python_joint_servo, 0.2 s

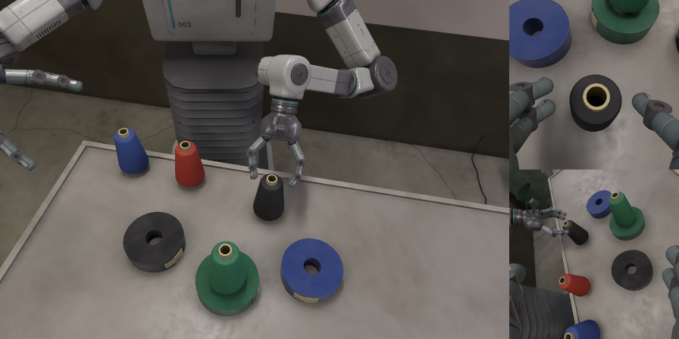R joints 69 50 -21 101 111 -94 87, 615 -243 388, 11 78 -62, 80 -43 -41, 126, tips 0 -75 146, 12 74 147, -12 74 147. L joints 36 41 -47 138 20 -90 139, 546 147 144, 59 -14 -79, -23 -97 -1, 73, tips 0 45 146, 12 -45 147, -12 -45 147. Torso joints 183. Camera 1058 57 814, -62 6 -78, 5 100 3
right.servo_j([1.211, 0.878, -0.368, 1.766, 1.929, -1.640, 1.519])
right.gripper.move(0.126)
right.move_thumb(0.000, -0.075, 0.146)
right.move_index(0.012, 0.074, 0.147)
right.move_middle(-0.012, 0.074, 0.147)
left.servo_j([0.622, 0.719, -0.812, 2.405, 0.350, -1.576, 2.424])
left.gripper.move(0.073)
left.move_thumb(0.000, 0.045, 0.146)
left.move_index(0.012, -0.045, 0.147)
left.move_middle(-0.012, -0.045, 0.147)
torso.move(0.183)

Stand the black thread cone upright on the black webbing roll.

left.servo_j([0.590, 0.723, -0.825, 2.382, 0.315, -1.531, 2.421])
left.gripper.move(0.060)
left.move_thumb(0.000, 0.041, 0.146)
left.move_index(0.012, -0.035, 0.147)
left.move_middle(-0.012, -0.033, 0.147)
